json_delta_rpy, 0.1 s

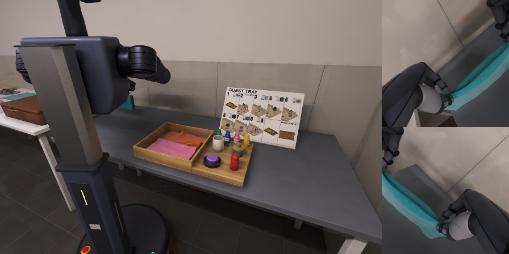R 590 79 183, 3 6 -100, 99 -13 2, 0, tips 16 34 125, 18 52 126, 7 45 63, -10 43 56, -22 42 50. L 648 249 183, -1 -6 -100, -86 50 -2, 0, tips 16 -37 124, 16 -54 124, 6 -45 63, -10 -43 56, -22 -42 51. Base. Camera -667 -462 534, 90 6 -43, 6 -100 -2

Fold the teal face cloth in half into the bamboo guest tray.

{"right": {"position": {"x": -1.5, "y": 0.1, "z": 3.1}, "rotation": {"roll": -0.1, "pitch": 0.1, "yaw": 0.2}}, "left": {"position": {"x": -1.5, "y": -0.1, "z": 3.0}}}
